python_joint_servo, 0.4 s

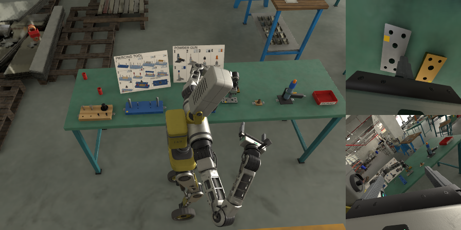R joints 24 80 29 130 -40 59 10, 288 -183 500, 37 91 -20, 83 -42 -36, 110. L joints 49 71 -61 85 79 -78 8, 421 459 28, 0 -1 -100, 6 100 -1, 0. Torso joints 469. Base. Camera -172 -828 1518, 6 61 -79, 99 -11 -1
right.servo_j([0.418, 1.388, 0.512, 2.268, -0.707, 1.026, 0.180])
right.gripper.move(0.110)
left.servo_j([0.851, 1.245, -1.061, 1.481, 1.385, -1.367, 0.135])
left.gripper.move(0.000)
torso.move(0.469)
base.move(0.000, 0.000, 0.000)

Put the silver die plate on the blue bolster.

right.servo_j([0.419, 1.391, 0.511, 2.268, -0.705, 1.024, 0.179])
left.servo_j([0.875, 1.279, -1.041, 1.565, 1.386, -1.425, 0.163])
left.gripper.move(0.039)
